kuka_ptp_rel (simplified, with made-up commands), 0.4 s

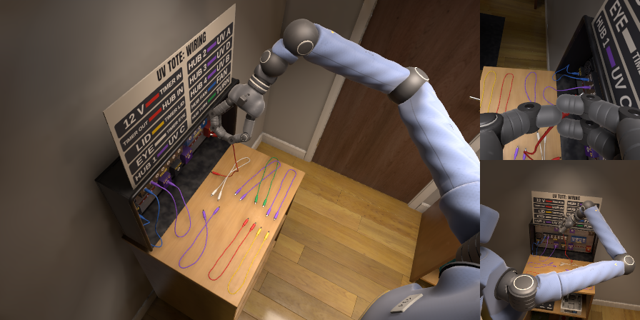R joints 87 45 -64 105 -75 19 140, 776 -78 425, 6 64 -76, 95 19 24, 0, tips 0 -9 158, 15 5 159, -15 8 160. Torso joints 783. Base. Camera 311 341 1132, 41 -45 -79, -68 -73 7

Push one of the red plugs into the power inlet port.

PTP_REL {A1 6.41, A2 -0.60, A3 0.77, A4 2.56, A5 1.49, A6 4.42, A7 5.91}
